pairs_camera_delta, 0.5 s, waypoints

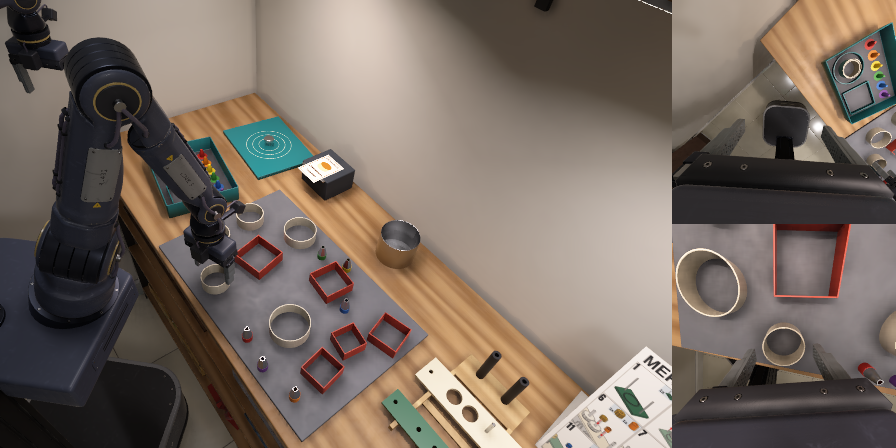R -285 106 1039, -12 67 73, 85 45 -28, 81. L -667 -315 1052, -12 67 73, 99 16 1, 110. Base. Camera 1791, 12 -67 -73

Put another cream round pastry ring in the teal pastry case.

R: position x=-2 y=+19 z=+19 rotation rx=-0.1 ry=+0.0 rz=+0.0 | L: position x=+0 y=+0 z=-1 | base forward=+0 left=+0 turn_left=+0.0
